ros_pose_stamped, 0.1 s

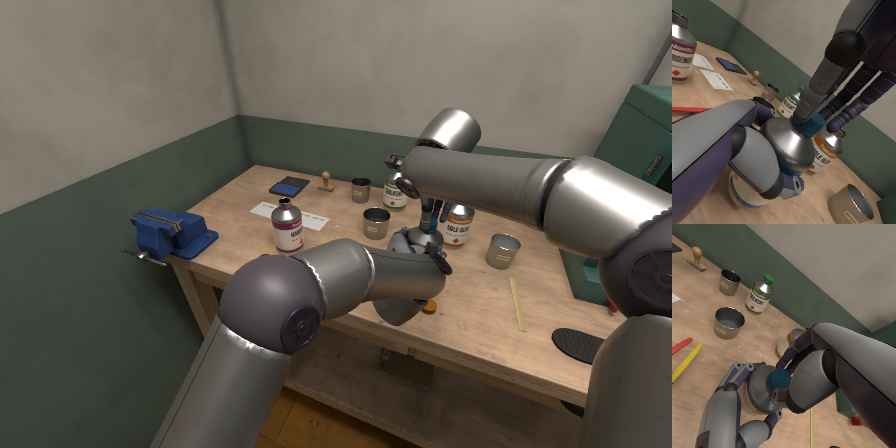R 592 -234 202, -1 1 -100, 87 -50 -1, 30, tips 16 27 137, 24 72 138, 5 74 137, -13 68 134. L 596 -249 119, 47 -81 -35, -87 -50 0, 69, tips 16 -10 136, 27 -95 138, 5 -96 138, -16 -98 134. Camera 57 -4 580, 81 -4 -59, -4 -100 0
right_pose: {position: {x: 0.5918, y: -0.2341, z: 0.2022}, orientation: {x: -0.865, y: -0.502, z: 0.004, w: 0.006}}
right_gripper: {position: 0.0297}
right_thumb: {thumb_x: 0.0165, thumb_y: 0.0271, thumb_z: 0.1371}
right_index: {index_x: 0.0243, index_y: 0.0723, index_z: 0.1380}
right_middle: {middle_x: 0.0055, middle_y: 0.0743, middle_z: 0.1373}
right_ring: {ring_x: -0.0133, ring_y: 0.0680, ring_z: 0.1341}
left_pose: {position: {x: 0.5962, y: -0.2492, z: 0.1194}, orientation: {x: 0.711, y: -0.410, z: 0.495, w: 0.286}}
left_gripper: {position: 0.0695}
left_thumb: {thumb_x: 0.0165, thumb_y: -0.0098, thumb_z: 0.1362}
left_index: {index_x: 0.0265, index_y: -0.0953, index_z: 0.1379}
left_middle: {middle_x: 0.0055, middle_y: -0.0963, middle_z: 0.1377}
left_ring: {ring_x: -0.0161, ring_y: -0.0984, ring_z: 0.1337}

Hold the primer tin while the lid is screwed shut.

right_pose: {position: {x: 0.5937, y: -0.2352, z: 0.2022}, orientation: {x: -0.954, y: -0.299, z: 0.005, w: 0.003}}
right_gripper: {position: 0.0147}
right_thumb: {thumb_x: 0.0192, thumb_y: 0.0462, thumb_z: 0.1327}
right_index: {index_x: 0.0234, index_y: 0.0608, index_z: 0.1346}
right_middle: {middle_x: 0.0055, middle_y: 0.0670, middle_z: 0.1348}
right_ring: {ring_x: -0.0134, ring_y: 0.0680, ring_z: 0.1341}
left_pose: {position: {x: 0.5961, y: -0.2488, z: 0.1202}, orientation: {x: 0.711, y: -0.411, z: 0.494, w: 0.285}}
left_gripper: {position: 0.0546}
left_thumb: {thumb_x: 0.0198, thumb_y: -0.0445, thumb_z: 0.1304}
left_index: {index_x: 0.0256, index_y: -0.0776, index_z: 0.1372}
left_middle: {middle_x: 0.0055, middle_y: -0.0829, middle_z: 0.1357}
left_ring: {ring_x: -0.0161, ring_y: -0.0918, ring_z: 0.1337}
